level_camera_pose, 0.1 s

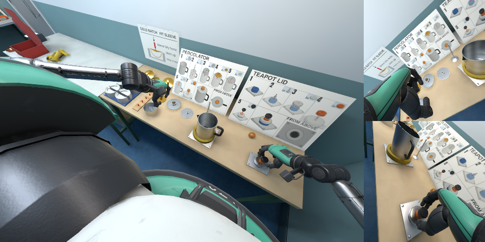R 381 568 174, 0 100 0, -20 0 98, 34, tips 15 22 124, 24 71 125, 7 71 125, -9 40 65, -21 39 59. L -93 420 409, 0 100 1, -52 1 -86, 20, tips 16 -22 107, 17 -71 107, 6 -44 74, -10 -40 66, -22 -39 60. Base. Head 31 54. Camera 1433, -1 82 57, 100 1 0
R595642294500600500480500598034t500500500i500500500m500500500r500500500l500500500 L477605352500600501448501414020t500500500i500500500m500500500r500500500l500500500 B500500500 E500500

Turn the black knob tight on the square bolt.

R596642294500600500442500582034r499500501l500500501 L477605352500600501448501414021i499500500
